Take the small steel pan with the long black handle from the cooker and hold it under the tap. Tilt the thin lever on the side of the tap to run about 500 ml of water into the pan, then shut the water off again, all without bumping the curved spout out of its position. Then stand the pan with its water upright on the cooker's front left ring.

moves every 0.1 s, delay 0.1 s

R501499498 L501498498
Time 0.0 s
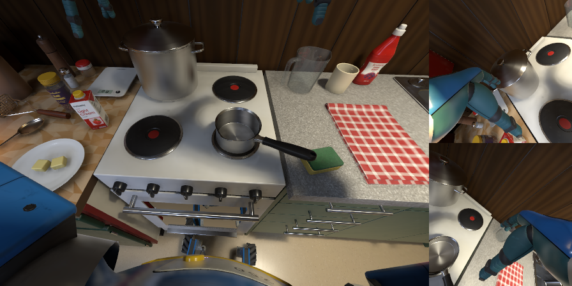C553 R541523339500600500514500599096t515488623i521606624m504606625e608504278 L436534358500600500486500401096t515512623i521394624m504394625e381534289 E508553

E490494
E466481
E439465
L501499499 E424456
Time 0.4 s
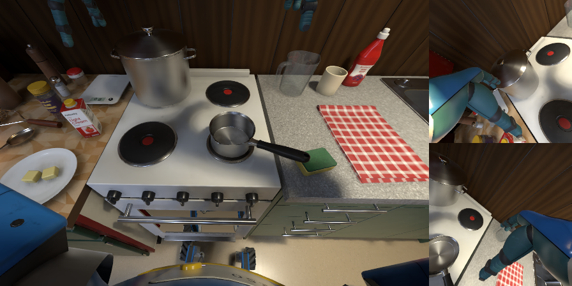C550 R534523341500600500507500600096t515488623i521606624m504606625e604505286 L428535352500600500493500400096t515512623i521394624m504394625e377534280 E504550

E431460
E455474
hold
L501498499
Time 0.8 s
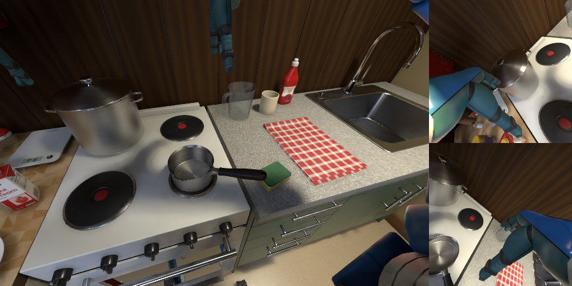C542 R503527344500600500481500598096t515488623i521606624m504606625e586508309 L398538327500600500519500402096t515512623i521394624m504394625e368538244 E489542

hold
hold
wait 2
R503502503t500508501i500493501m500492500 L499500499502501499500t500492501i500507501m500508500
R505507508t500512501i500488501m500488500 L497503500503501496500t500489501i500512501m500512500
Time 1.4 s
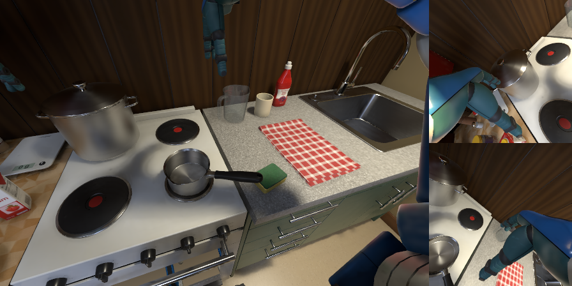C541 R502527344500600500479500598096t515488623i521605624m504606625e585508310 L397538325500600500521500402096t515512623i521394624m504394625e368538242 E488541

R508515515t500512501i500486501m500488500 L492507502505502493500t500488501i500514501m500512500
R511521521t500512500i500489500m500488500 L488510503507503489500t500488500i500511500m500512500
R514525526t500512500i500489500m500488500 L485513504510504487500t500488500i500511500m500512500
R515527528t500513500i500489500m500488500 L484515504511504485500t500488500i500511500m500512500
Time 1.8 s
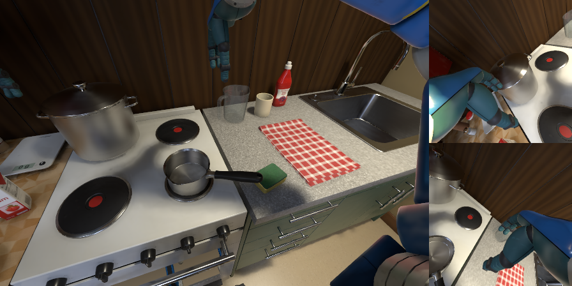C541 R505534351500600500479500598072t515503624i521589626m504591625e587512311 L393542327512599508518506402072t515497624i521411626m504409625e367540235 E488541

R515528528t500513500i500489500m500488500 L483516505512504485500t500495500i500502500m500501500
R515529529t500511500i500489500m500488500 L482516505512504484500t500487499i500507499m500503499
R515529529t500510500i500493500m500489500 L482517505512505484500t500498500i500502500m500501500
R515530530t500502500i500494500m500495500 L482518505512505484500t500490499i500509499m500506499
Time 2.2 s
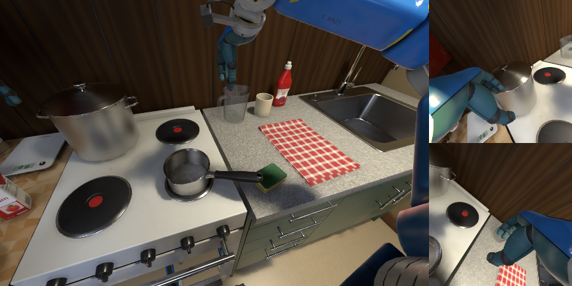C541 R510545363500600500479500598043t515518624i521576626m504576625e592519313 L387548330533592522514518403053t515485624i521419625m504416625e366544222 E488541

R514529531t500502500i500496500m500497500 L483517505511504486500t500503500i500499500m500503500
R514528529 L486514504509503488500i500499500
R515527527t500507499i500495499m500497499 L491510503506502491500
R514524524t500502500i500498500m500499500 L495506501504502494500
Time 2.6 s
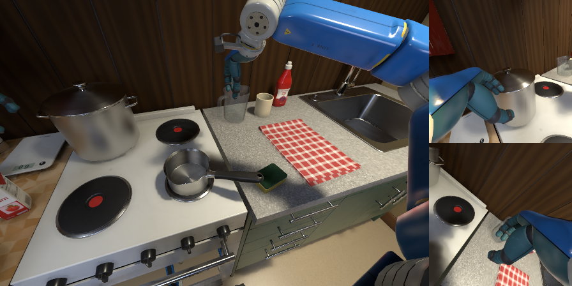C541 R515557375500600499479501598036t515521624i521571626m504572625e595526314 L381555332551580532514530405050t515485624i521421625m504420625e366562221 E488541

R511518519t500507499i500496499m500497499 L499502500502501497500
R507511512t500499500i500502500m500501500 L501500499501500499500
R504505505
hold
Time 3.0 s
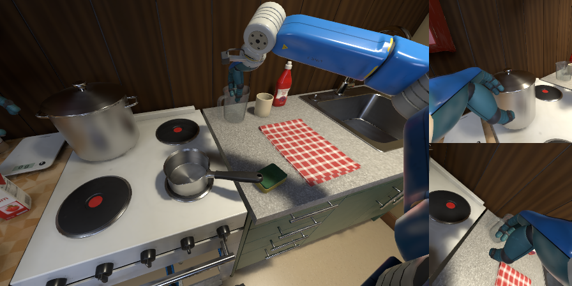C541 R519564382500600500479500598029t515525624i521569625m504570625e595530315 L380556332555577534514532406051t515486624i521420625m504420625e366567222 E488541

L501498499
hold
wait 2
R502498499
R502497498 L503497498
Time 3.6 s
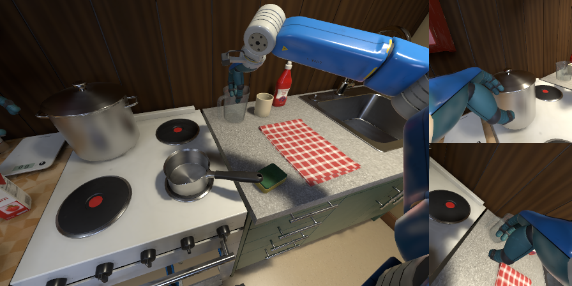C541 R519565382500600500479500598033t515523624i521571625m504571625e595530315 L380556333554577534514532406051t515486624i521420625m504420625e366567222 E488541

R502497498 L503496498
hold
hold
hold
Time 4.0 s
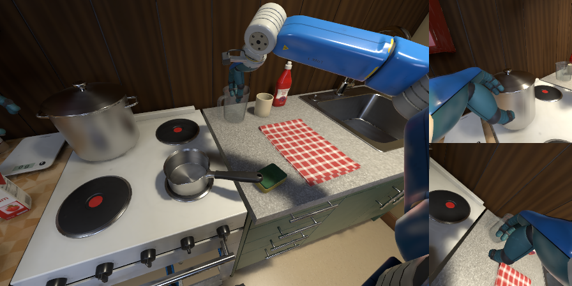C541 R519564382500600500479500598033t515523624i521571625m504571625e596530315 L380555332554577534514532406051t515486624i521420625m504420625e366567222 E488541

B498500500
B490500500
B476499500
B461499500
B451498501
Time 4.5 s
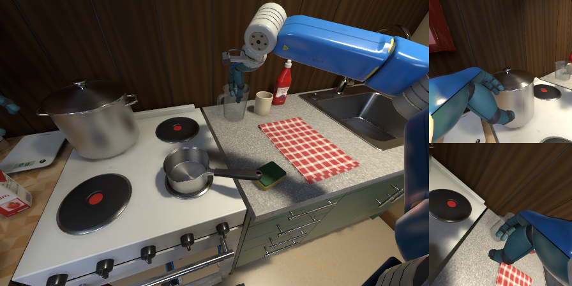C541 R519565381501600499479501598033t515523624i521571625m504571625e596530312 L380556332555577533514531406051t515486624i521420625m504420625e367567219 E488541

B443498501
B440498501
B443499500
B448498500
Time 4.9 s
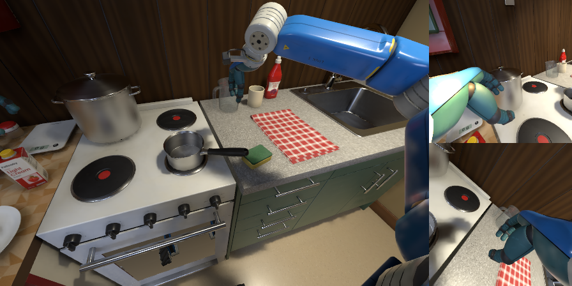C541 R519564382500600500479500598033t515523624i521571625m504571625e596530315 L380555332554577534514532406051t515486624i521420625m504420625e366567222 E488541

B459499501
B472499501
B488500500
hold
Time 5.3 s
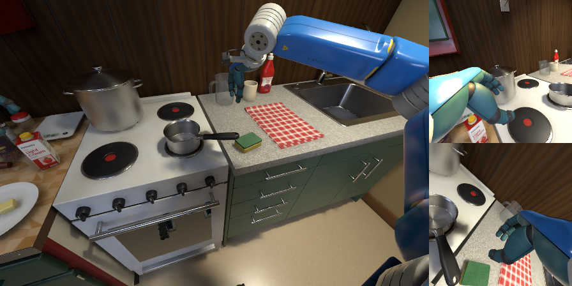C541 R519564382500600500479500598033t515523624i521571625m504571625e595530317 L380555333554577534514532406051t515486624i521420625m504420625e365567224 E488541

hold
hold
hold
hold
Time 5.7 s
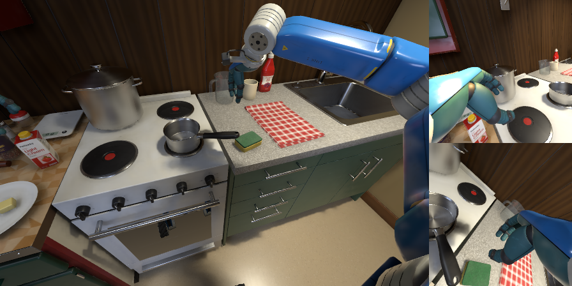C541 R519565382500600499479501598033t515523624i521571625m504571625e596530314 L380556332555577534514531406051t515486624i521420625m504420625e366567221 E488541

hold
hold
hold
hold
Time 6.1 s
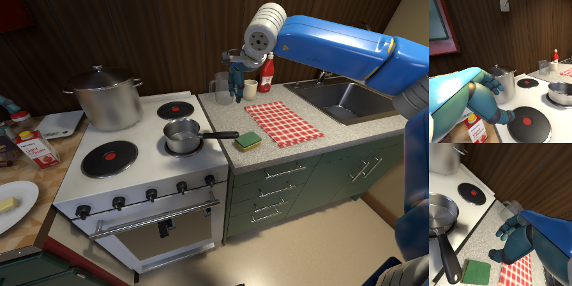C541 R519564382500600500479500598033t515523624i521571625m504571625e595530315 L380555332554577534514532406051t515486624i521420625m504420625e366567222 E488541

hold
R502505498
R502513499
R503526499
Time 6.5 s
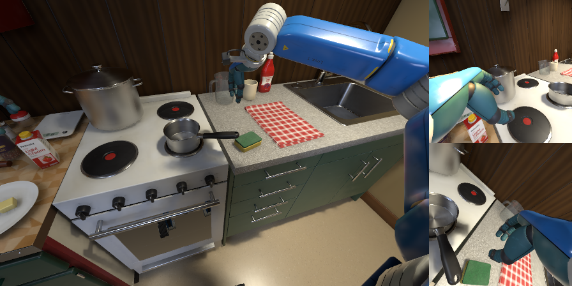C541 R519565382500600500479500598033t515523624i521571625m504571625e596530315 L380555332554577534514532406051t515486624i521420625m504420625e366567222 E488541

R503535499
R503542498
R503542498
R502538498
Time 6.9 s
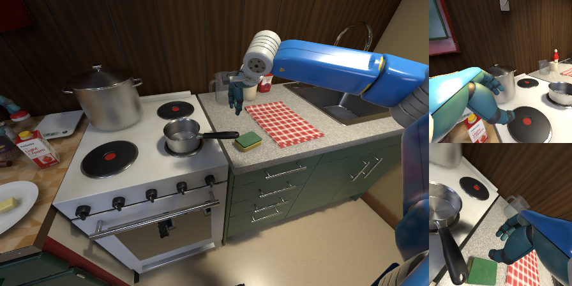C541 R520578381500600500479500598033t515523624i521571625m504571625e598535315 L380555332554577534514532406051t515486624i521420625m504420625e366567222 E488541

R501534498
R499529495
R498524490
R495514481
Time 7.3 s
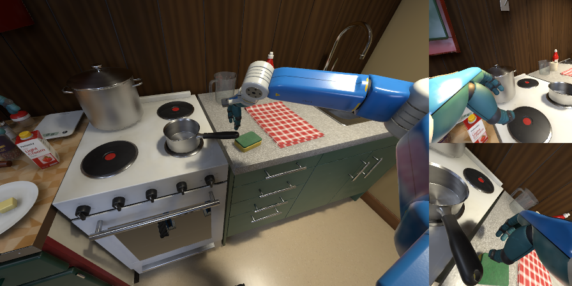C541 R519593381500600500479500598033t515523624i521571625m504571625e599541315 L380555332554577534514532406051t515486624i521420625m504420625e366567222 E488541

R493505473
R491499468
R489498467
R487498468
